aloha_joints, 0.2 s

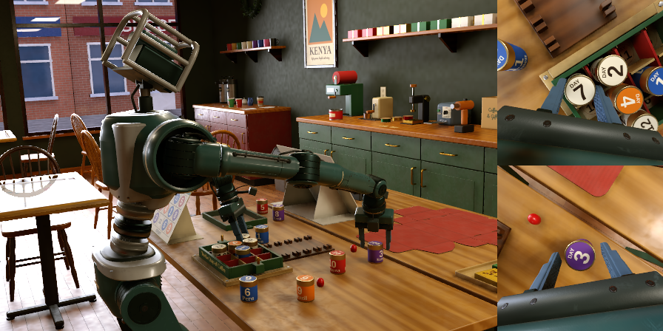R joints 80 15 -107 33 -68 55 -33, 671 -170 58, 22 24 -95, 71 -70 -1, 66. L joints 82 46 -114 128 -129 58 50, 352 114 63, 23 -22 -95, -69 -72 0, 46. Torso joints 432. Base. Camera -386 -1510 621, 42 89 -18, 90 -44 -4
[1.435, 0.799, -1.998, 2.237, -2.247, 1.012, 0.878, 0.42, 1.394, 0.257, -1.868, 0.577, -1.179, 0.963, -0.570, 0.60, 0.432, 0.000, 0.000, 0.000]

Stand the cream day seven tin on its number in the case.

[1.433, 0.795, -1.999, 2.235, -2.253, 1.016, 0.882, 0.38, 1.394, 0.257, -1.868, 0.577, -1.179, 0.964, -0.569, 0.60, 0.432, 0.000, 0.000, 0.000]
